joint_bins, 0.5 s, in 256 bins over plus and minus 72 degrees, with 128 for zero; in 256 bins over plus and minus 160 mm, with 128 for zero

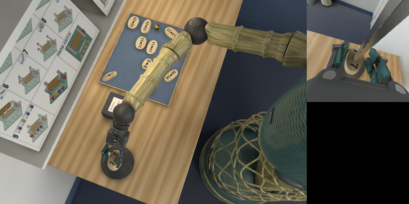R joints 70 13 97 87 84 48 -19, 742 306 162, 5 71 -71, 100 -6 1, 57. Torso joints 713. Base. Camera 527 401 1369, 10 -31 -95, -95 -30 0

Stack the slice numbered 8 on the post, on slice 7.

130 137 129 137 131 129 127 131 128 128 128 128
